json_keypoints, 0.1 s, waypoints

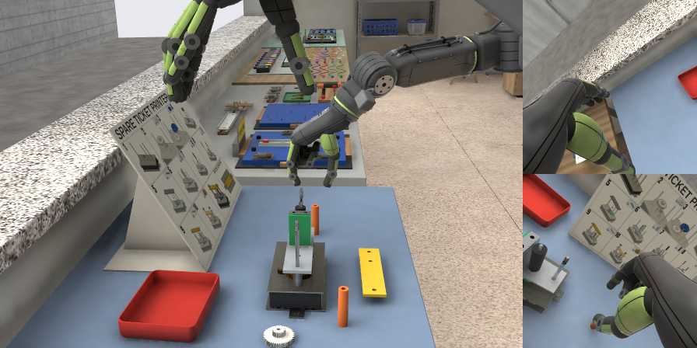R 476 -425 135, 3 2 -100, 100 -6 3, 26, tips 15 17 125, 15 73 125, 6 44 74, -10 40 66, -21 39 60. L 551 67 410, 0 0 -100, -100 0 0, 96, tips 15 12 123, 21 -106 124, 4 -106 125, -13 -107 122, -28 -104 102. Base. Camera 503 619 513, 6 -94 -33, -100 -5 -3
{"right": {"points": [472.3, -427.4, 255.4, 453.3, -424.1, 134.7, 499.5, -426.8, 136.2], "thumb": [14.8, 16.9, 124.5], "index": [15.0, 72.9, 125.4], "middle": [5.9, 43.6, 73.8], "ring": [-9.6, 40.3, 66.1], "little": [-21.0, 39.2, 59.8]}, "left": {"points": [551.5, 66.4, 529.6, 493.2, 66.6, 409.8, 609.2, 66.6, 409.5], "thumb": [15.1, 12.0, 123.1], "index": [21.1, -105.6, 124.2], "middle": [4.0, -106.2, 125.3], "ring": [-12.6, -106.9, 121.5], "little": [-28.2, -104.4, 102.2]}, "base": [0.0, 0.0, 0.000]}

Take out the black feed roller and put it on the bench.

{"right": {"points": [478.8, -385.3, 269.4, 464.3, -382.1, 148.6, 504.4, -384.4, 150.4], "thumb": [15.7, 22.5, 123.5], "index": [16.0, 65.0, 124.4], "middle": [5.9, 43.7, 73.9], "ring": [-9.7, 41.0, 65.1], "little": [-21.6, 39.1, 59.2]}, "left": {"points": [550.9, 66.2, 529.9, 492.7, 66.3, 409.9, 608.7, 66.3, 409.8]}}
